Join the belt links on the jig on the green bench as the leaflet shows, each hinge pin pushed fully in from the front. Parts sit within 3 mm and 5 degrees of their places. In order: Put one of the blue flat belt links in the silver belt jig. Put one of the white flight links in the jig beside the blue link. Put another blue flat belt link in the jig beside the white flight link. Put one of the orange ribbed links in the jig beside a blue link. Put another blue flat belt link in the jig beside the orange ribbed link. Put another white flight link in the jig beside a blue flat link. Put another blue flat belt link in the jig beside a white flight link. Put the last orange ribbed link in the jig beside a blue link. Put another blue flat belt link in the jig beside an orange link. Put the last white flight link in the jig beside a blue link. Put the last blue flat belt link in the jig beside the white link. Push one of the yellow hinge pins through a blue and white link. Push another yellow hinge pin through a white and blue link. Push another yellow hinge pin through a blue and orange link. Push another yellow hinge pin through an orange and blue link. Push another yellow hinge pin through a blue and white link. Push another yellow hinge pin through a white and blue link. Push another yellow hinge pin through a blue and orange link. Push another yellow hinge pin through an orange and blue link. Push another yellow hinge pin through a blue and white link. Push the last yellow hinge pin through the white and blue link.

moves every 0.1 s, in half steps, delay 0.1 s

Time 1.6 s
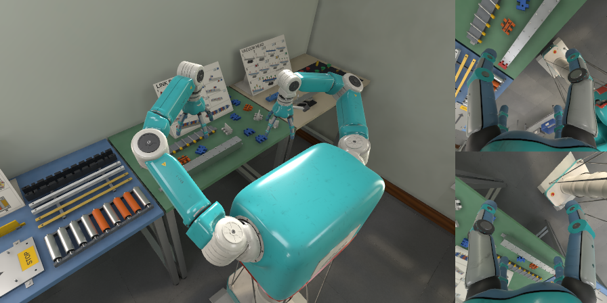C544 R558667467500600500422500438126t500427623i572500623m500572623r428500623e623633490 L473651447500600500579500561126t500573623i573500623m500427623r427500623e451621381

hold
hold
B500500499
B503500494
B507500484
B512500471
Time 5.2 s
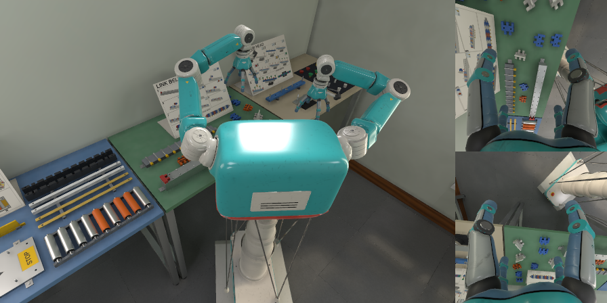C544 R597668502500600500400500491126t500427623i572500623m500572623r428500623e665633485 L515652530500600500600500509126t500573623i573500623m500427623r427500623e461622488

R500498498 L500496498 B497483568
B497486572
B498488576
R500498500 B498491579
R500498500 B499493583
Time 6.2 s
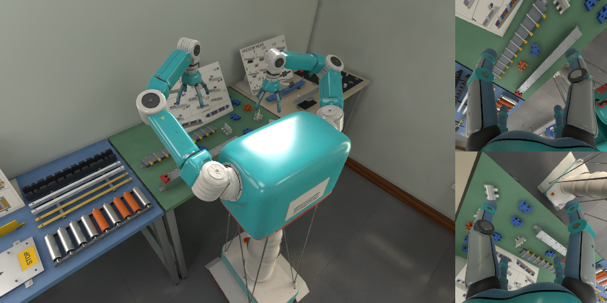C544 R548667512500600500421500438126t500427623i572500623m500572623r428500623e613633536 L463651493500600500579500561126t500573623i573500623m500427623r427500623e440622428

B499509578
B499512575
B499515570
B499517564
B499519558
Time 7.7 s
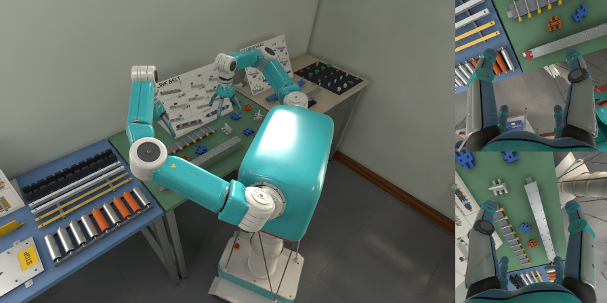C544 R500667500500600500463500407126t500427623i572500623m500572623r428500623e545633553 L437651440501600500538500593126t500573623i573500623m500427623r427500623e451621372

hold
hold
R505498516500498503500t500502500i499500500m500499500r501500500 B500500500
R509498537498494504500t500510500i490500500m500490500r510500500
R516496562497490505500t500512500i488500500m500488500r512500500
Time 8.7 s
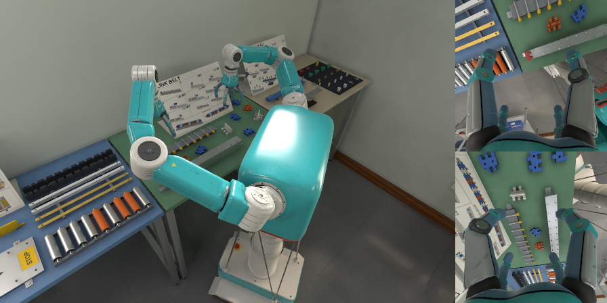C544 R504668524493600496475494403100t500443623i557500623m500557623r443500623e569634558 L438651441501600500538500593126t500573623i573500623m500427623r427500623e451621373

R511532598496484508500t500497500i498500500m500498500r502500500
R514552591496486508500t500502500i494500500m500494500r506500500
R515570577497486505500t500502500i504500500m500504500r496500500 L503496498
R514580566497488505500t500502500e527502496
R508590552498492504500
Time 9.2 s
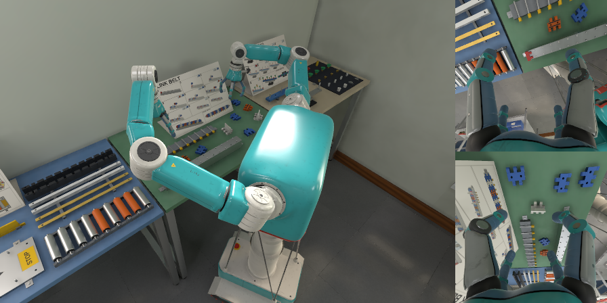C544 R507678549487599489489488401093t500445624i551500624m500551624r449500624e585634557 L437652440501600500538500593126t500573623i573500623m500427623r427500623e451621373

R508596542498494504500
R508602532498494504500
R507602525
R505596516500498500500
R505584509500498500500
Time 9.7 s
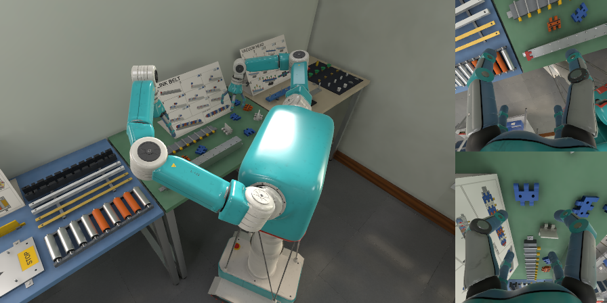C544 R509704560485598486495485401096t500445624i554500623m500554623r446500623e587640558 L437651440501600500538500593126t500573623i573500623m500427623r427500623e451621372

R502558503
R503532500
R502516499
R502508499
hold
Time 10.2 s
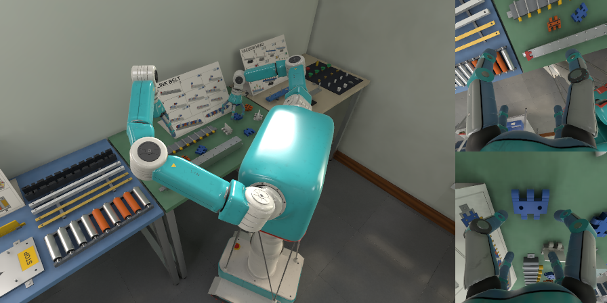C544 R509719562485598486496485401096t500445624i554500623m500554623r446500623e585646559 L437651440501600500538500593126t500573623i573500623m500427623r427500623e451621372

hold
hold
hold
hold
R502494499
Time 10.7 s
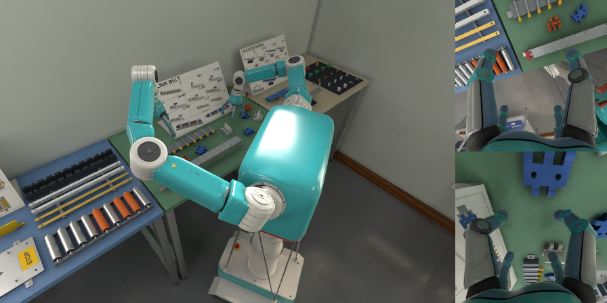C544 R509720562485598486496485401096t500445624i554500623m500554623r446500623e585646559 L437651440501600500538500593126t500573623i573500623m500427623r427500623e451621372

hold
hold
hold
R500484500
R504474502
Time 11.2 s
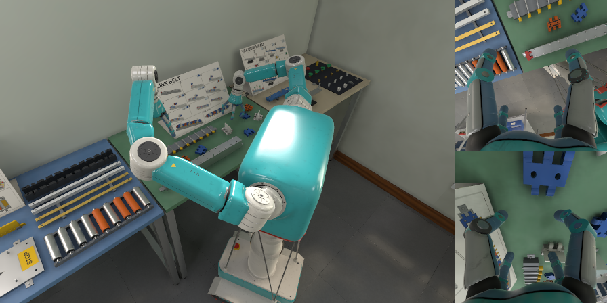C544 R509719561485598486496485401096t500445624i554500623m500554623r446500623e585646559 L437651440501600500538500593126t500573623i573500623m500427623r427500623e451621373

R521478507500502500500
R538490513500504500500
R551500519500506500500
R555506520500508500500
R542512515500506500500
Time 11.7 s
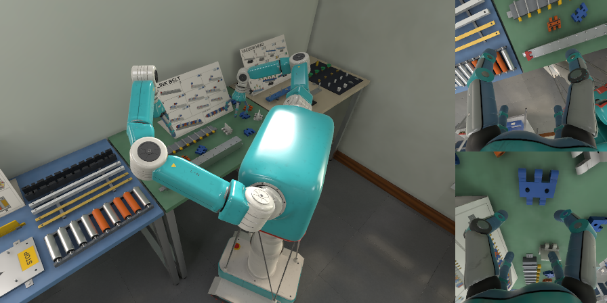C544 R516716564484598487493485401096t500445624i554500623m500554623r446500623e590640558 L437651440501600500538500593126t500573623i573500623m500427623r427500623e451621373

R523514507500504500500
R510510503
hold
R502498499
hold
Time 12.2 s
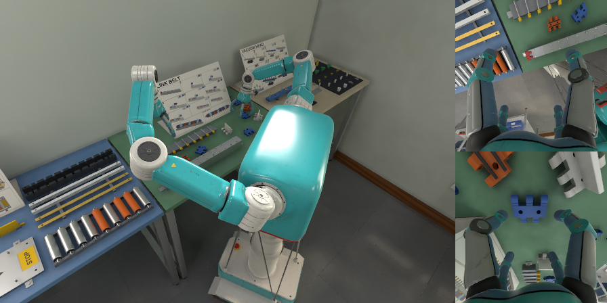C544 R521719566484598487490485402096t500445624i554500623m500554623r446500623e594638556 L437652440501600500538500593126t500573623i573500623m500427623r427500623e451621373

hold
R499506498
R497514500
R497524500
R498528501t500505500i497500500m500497500r503500500
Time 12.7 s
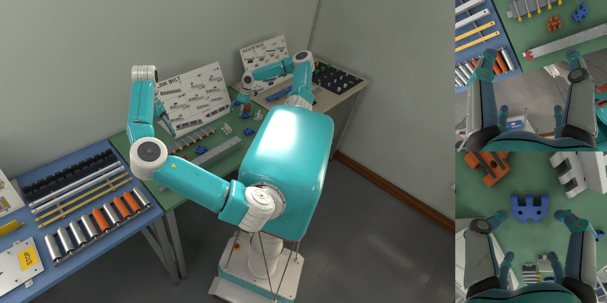C544 R521721566484598487490485402096t500445624i554500623m500554623r446500623e593639557 L437651440501600500538500593126t500573623i573500623m500427623r427500623e451621372

R500524500t500513500i489500500m500489500r511500500
R502514499
Ri489500500m500489500r511500500
R502500499t500492500i501500500m500488500r512500500
Rm500488500r512500500
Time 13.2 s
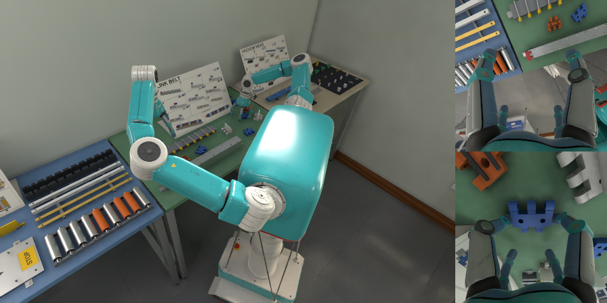C544 R521726566484598487490485402076t500455624i547500623m500544623r456500624e592642558 L437651440501600500538500593126t500573623i573500623m500427623r427500623e451621372

Rm500488500r512500500
Rt500505499i492500499m500493498r507500498
Rt500520497i474500495m500479492r521500492
Rt500532492i459500486m500468483r532500483
Rt500532491i459500484m500468482r532500482
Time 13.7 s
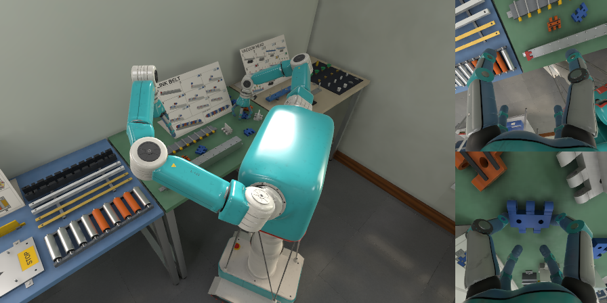C544 R521726566484598487490485402062t500452623i543500623m500528621r472500621e592642558 L437651440501600500538500593126t500573623i573500623m500427623r427500623e451621372

Rm500481489r519500489
Rm500495499r505500499
R502494499 L502498496
R502482499r505500498 L502498480500498500500e497494477
R498468497500502500500 L503498462500496500500e497484454
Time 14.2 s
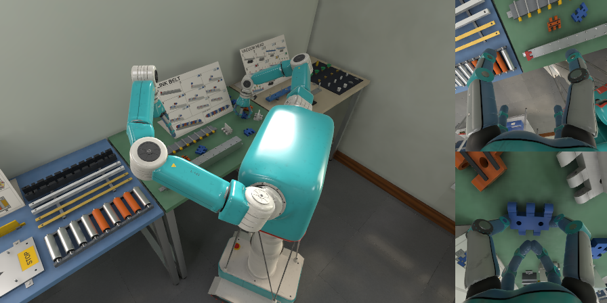C544 R521726566484598487490485402039t500454623i541500622m500506613r493500613e592642558 L437652440500600500538500593126t500573623i573500623m500427623r427500623e451621372

R489454483500512500500 L502496435500494500500e500470426
R480450465501526502500 L503496411500492500500e498476404
R465452441501542502500 L503496395500488500500
R453458422502554499500 L504498389500488500500
R447468411500562500500 L502498391500488500500
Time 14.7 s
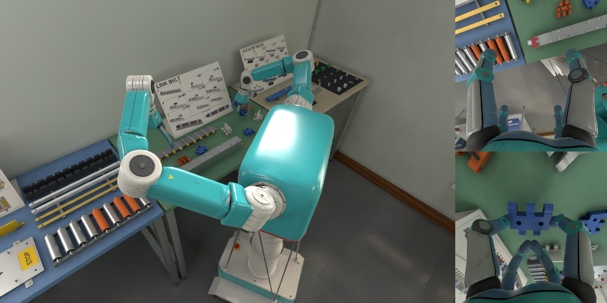C544 R516716559481598490472486405039t500454623i541500622m500506613r493500613e593638557 L438651421500600500531500595126t500573623i573500623m500427623r427500623e450617352

R446472410500566500500 L502498391500488500500
R445476408500568500500e434534514 L504500389500490500500
R444480407500568500500 L504506389499490498500
R444484407500568500500 L502514393499488498500
R445488408498568501500 L502524396500488500500
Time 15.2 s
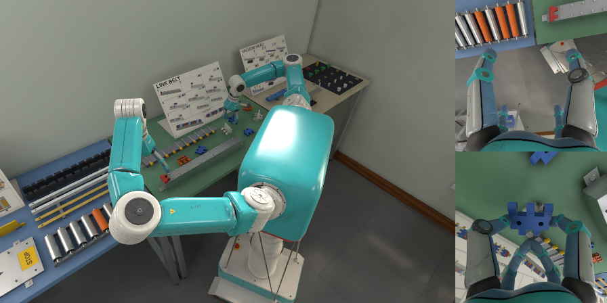C544 R502710535481598502424486436039t500454623i541500622m500506613r493500613e578645560 L438652392500600501521499598126t500573623i573500623m500427623r427500623e455619324

R445490406498568501500 L504536399500490500500e551516411
R446492403499568498500 L504546405499490498500e555514421
R446494403499568498500 L503554426
R445496406497568500500 L503556452498496501500
R447496407498568501500 L501542476
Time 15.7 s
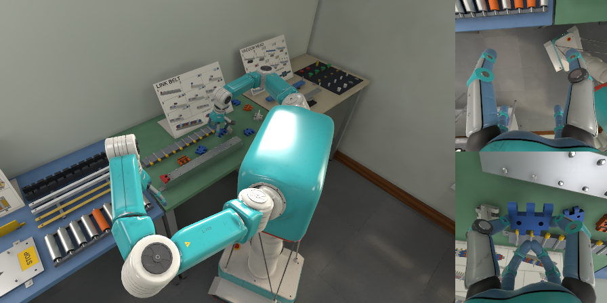C544 R487708511486598513401487492039t500454623i541500622m500506613r493500613e545658555 L438663367500600500513499599126t500573623i573500623m500427623r427500623e468624302

R447498404500568500500e386504427 L503524490500498500500
R447498404499566498500e395474423
R445496406497566500500e406470417 L502500499
R447496407498568501500e419482414
R448498406498568501500e425482406
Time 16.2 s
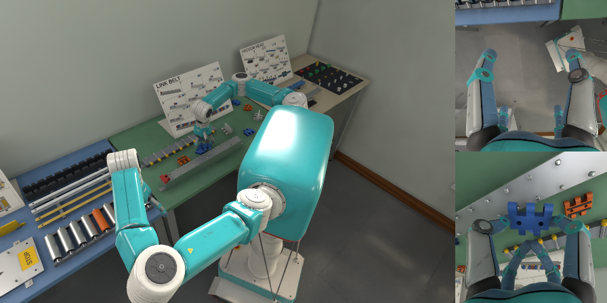C544 R472708486496598518415488550039t500454623i541500622m500506613r493500613e516658535 L438670364500600500511500599126t500573623i573500623m500427623r427500623e471625299

R448498406498566501500e436486403
R447498407498566501500e445498398
R447498407498566501500e453506392
R449498407500566500500e464502393
R455498418500560500500
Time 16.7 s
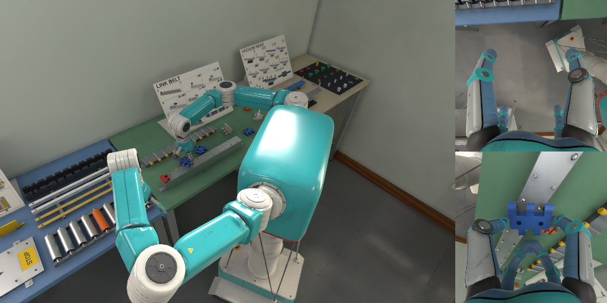C544 R457708461507598516460488591039t500454623i541500622m500506613r493500613e499656508 L438670364500600500511500599126t500573623i573500623m500427623r427500623e471625299

R462500430498550501500
R473500453498534501500
R485502471500522503500
R494502489
hold
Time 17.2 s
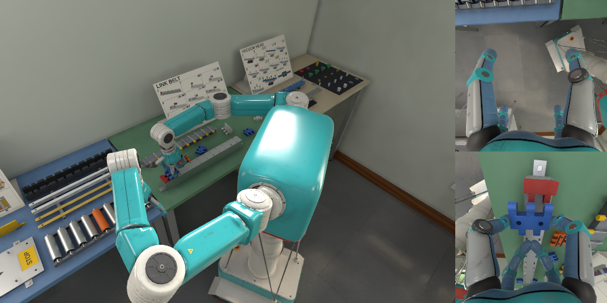C544 R448708445512599512499488599039t500454623i541500622m500506613r493500613e495656487 L438670364500600500511500599126t500573623i573500623m500427623r427500623e471626299

R501498502500500500500
hold
R502496499
hold
hold
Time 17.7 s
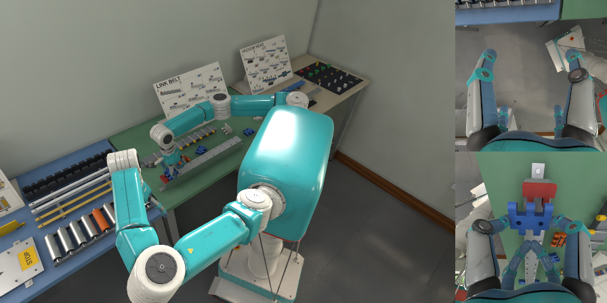C544 R448709445512599511501488599039t500454623i541500622m500506613r493500613e495656487 L438670364500600500511500599126t500573623i573500623m500427623r427500623e471626299

L502496499
hold
hold
L503496500
hold
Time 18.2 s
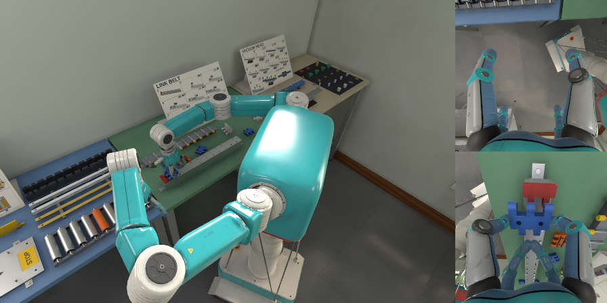C544 R448708445512599511501488599039t500454623i541500622m500506613r493500613e495656487 L438670364500600500511500599126t500573623i573500623m500427623r427500623e471626299

hold
R501500502
R498502504498500501500
R495504507497500502500
R495504507497500502500
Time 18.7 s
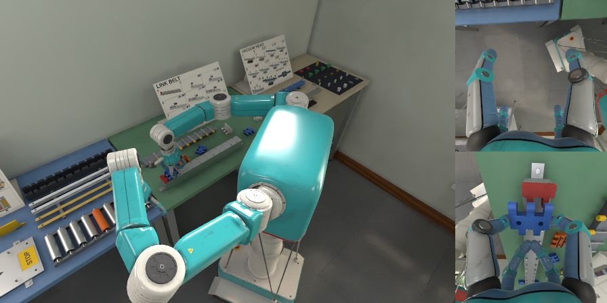C544 R447709445512599511501489599039t500454623i541500622m500506613r493500613e495656487 L438670364500600500511500599126t500573623i573500623m500427623r427500623e471626299

R497504505
R498506504498500501500
R498506504
R500508503500500503500
R500508500
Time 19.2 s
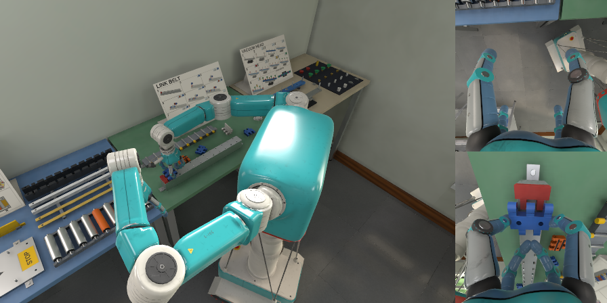C544 R446711447510599509501491600039t500454623i541500622m500506613r493500613e495658489 L438670364500600500511500599126t500573623i573500623m500427623r427500623e471626299

R502508499
R502508499
R502510499
R502506499
hold
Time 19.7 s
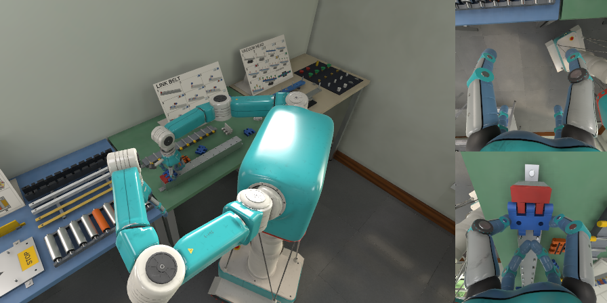C544 R446714447509599509501491600039t500454623i541500622m500506613r493500613e495660489 L438670364500600500511500599126t500573623i573500623m500427623r427500623e471626299

hold
Rt500516498i478500495m500497498r503500498
Rt500501500i499500500m500499500r501500500
Rt500499500i501500500m500501500r499500500
Rt500498500i502500500m500503500r497500500
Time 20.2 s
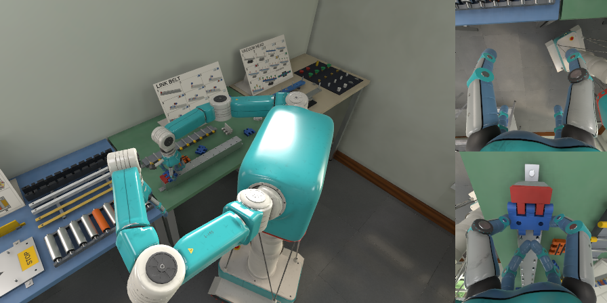C544 R446715447509599509501491600040t500453623i542500623m500506613r493500614e496660489 L439670364500600500511500599126t500573623i573500623m500427623r427500623e471626299

Rt500497500i503500500m500504500r496500500
Rt500493500i507500500m500515504r485500504
R502496499t500483500i517500500m500536509r464500509
Rt500487500i515500500m500539509r462500509
Rt500495500i507500500m500531505r469500505
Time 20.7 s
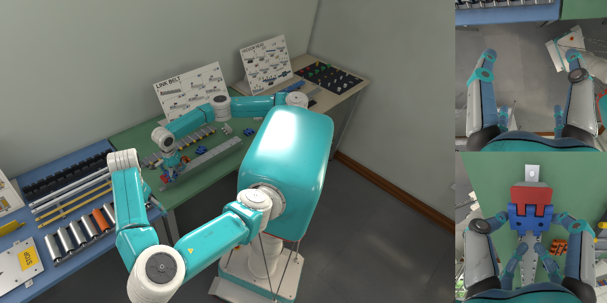C544 R446715447509599509501491600064t500444623i550500623m500521618r479500618e496660489 L438670364500600500511500599126t500573623i573500623m500427623r427500623e471626299

Rt500504500i498500500m500518501r482500501
Rt500507500m500509500
R501488502t500507500
R501474502r498500500
R509464511t500502500
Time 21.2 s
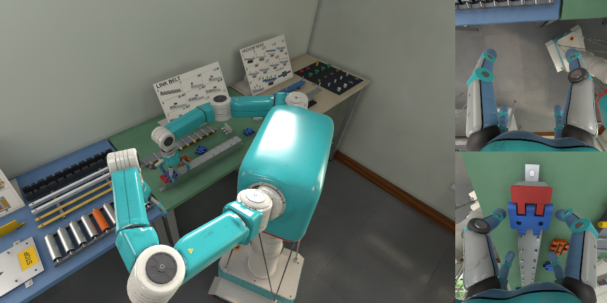C544 R446714447509599509501491600097t500443623i556500623m500553623r447500623e495659489 L438670364500600500511500599126t500573623i573500623m500427623r427500623e471626299

R522462528502502499500m500501500
R537466553502504499500
R550474575500504497500e521490593
R558482586502504496500e530484602
R562486591505504496500e537478598
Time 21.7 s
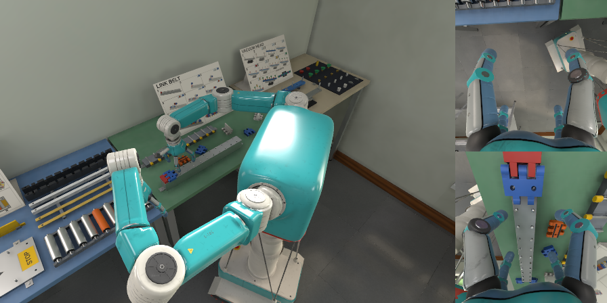C544 R453706457511599510502490599096t500445623i555500623m500554623r446500624e498656503 L438670364500600500511500599126t500573623i573500623m500427623r427500623e471625299

R564492590505504496500e543484593
R562494591503506495500e551490590
R563500593503506495500e553494583
R562496591502504496500
R564498590505504496500
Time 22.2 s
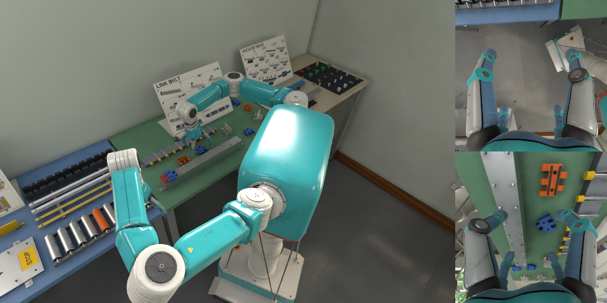C544 R470705482515598512507487599096t500445623i555500623m500554623r446500624e510652529 L438670364500600500511500599126t500573623i573500623m500427623r427500623e471625299

R564496590505506496500
R562498591503506495500
R562500591503504495500
R562504591503504495500
R563506588503504498500
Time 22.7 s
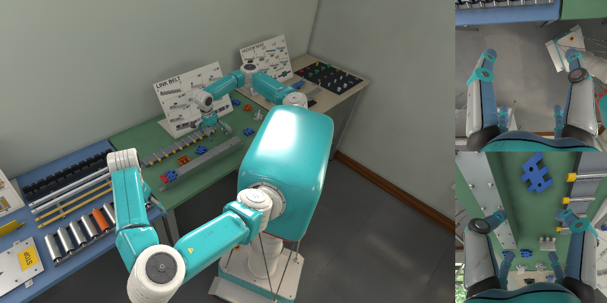C544 R487705506519597515510483598096t500445623i555500623m500554623r446500624e530651547 L438670364500600500511500599126t500573623i573500623m500427623r427500623e471625299

R564508590503504498500
R564510590503504495500
R560514585503504495500
R554518577503504495500e571482518
R542520559e553490512
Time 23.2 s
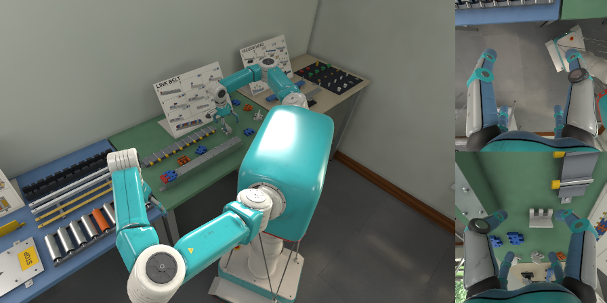C544 R504708530522596516514481597096t500445623i555500623m500554623r446500624e553648558 L439670364500600500511500599126t500573623i573500623m500427623r427500623e471626299

R525518534502502499500e527498504
R512512516
R504504505
hold
hold
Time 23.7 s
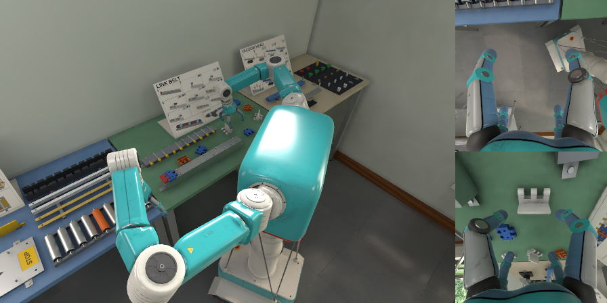C544 R510712539524596516515480597096t500445623i555500623m500554623r446500624e561647559 L438670364500600500511500599126t500573623i573500623m500427623r427500623e471625299

R500498500
R500506503
R499518506
R501530504
R502536503
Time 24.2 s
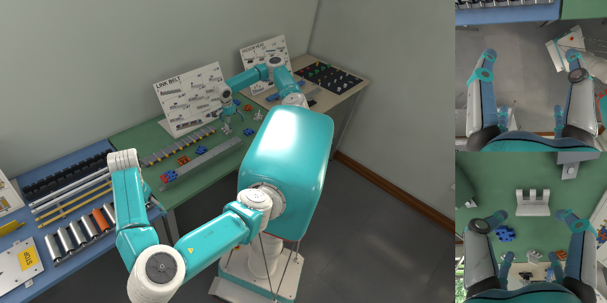C544 R509714540524596517515479597096t500445623i555500623m500554623r446500624e560648559 L439670364500600500511500599126t500573623i573500623m500427623r427500623e471625299

R502538503
R504538502t500504500i496500500m500496500r503500500
R503528500t500512500i488500500m500488500r511500500
R503516500t500512500i488500500
Ri488500500m500488500r511500500
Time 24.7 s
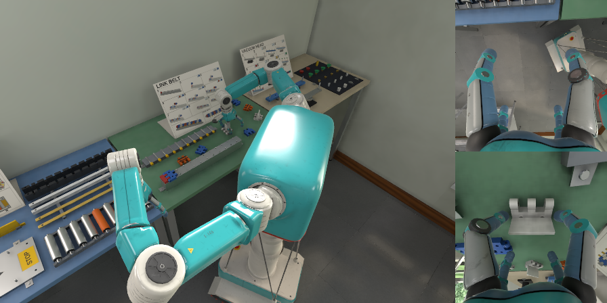C544 R510724540524596516515479597088t500449623i552500623m500551623r449500624e560652559 L439670364500600500511500599126t500573623i573500623m500427623r427500623e471625299

R502502499t500493500i501500500m500488500r511500500
Ri501500500m500488500r512500500
Rm500488500r513500500
Rt500506500i492500500m500494499r507500499
Rt500521497i474500495m500480492r520500492
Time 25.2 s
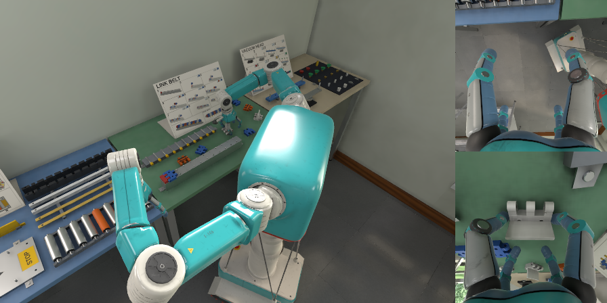C544 R510726540524596516515480597072t500448623i547500623m500533623r466500624e560653559 L439670364500600500511500599126t500573623i573500623m500427623r427500623e471625299

Rt500504500i497500500m500497500r504500500
Rt500507500i490500499m500492498r509500498
R500496500t500519497i474500493m500484493r517500493
Rt500530492i459500484m500470481r531500480
R500494500t500531492i459500484m500474483
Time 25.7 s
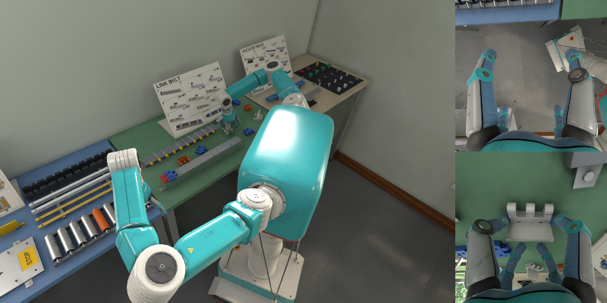C544 R510726540524596517515479597053t500453623i542500623m500519620r482500620e559653559 L439670364500600500511500599126t500573623i573500623m500427623r427500623e471625299

R502480499i461500484m500487492r513500492
R499462496m500490495r509500495
R488444479500498500500
R475432459
R458434434502498499500
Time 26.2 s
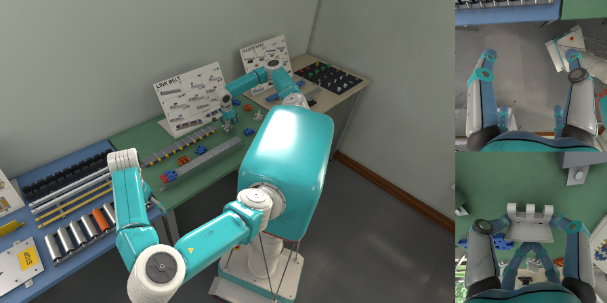C544 R509719539524596517514479597039t500454623i541500623m500506614r495500613e559650559 L439670364500600500511500599126t500573623i573500623m500427623r427500623e471625299

R448446419502496499500
R443460410500496500500
R441468406500496500500e404488459
R440476402499494498500e401476449
R440482402e404476441
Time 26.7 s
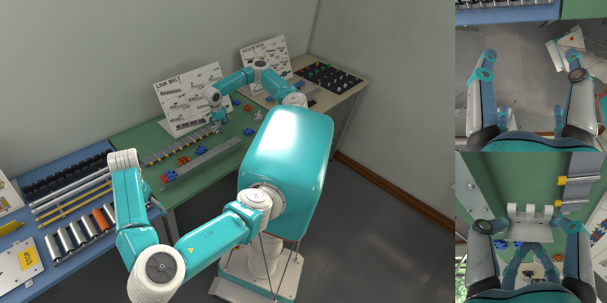C544 R495706518524595518511479597039t500454623i541500623m500506614r495500614e538649552 L439670364500600500511500599126t500573623i573500623m500427623r427500623e471626299

R441488404500496500500e409482434
R441494404500494500500e413492429
R443496402500494500500e420490418
R440498402500496500500e425486412 L502496499
R441498404500496500500e433492405
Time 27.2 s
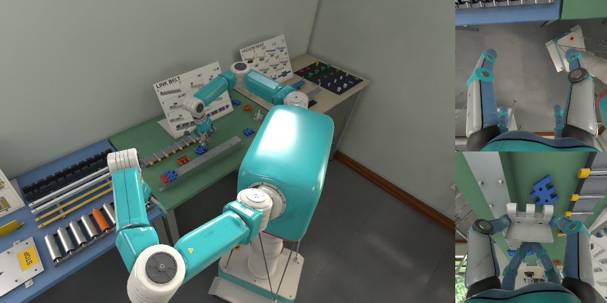C544 R479704492525595520506478597039t500454623i541500623m500506614r495500614e514644533 L438670364500600500511500599126t500573623i573500623m500427623r427500623e471625299

R443500402500494500500
R443500402500494500500
R440498405500496500500
R445504408500496500500
R451504416500496500500
